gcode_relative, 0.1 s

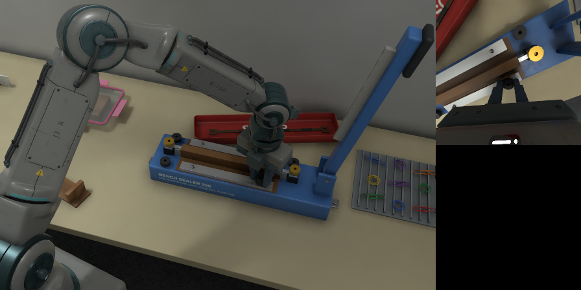R 511 -261 84, 0 0 -100, -17 -98 0, 24. Base. Camera -138 -466 951, 60 29 -75, 45 -89 2

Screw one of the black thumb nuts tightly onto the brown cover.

G91 G1 X0.0 Y0.0 Z0.0 A0.0 B-0.1 C-9.7 S0.0
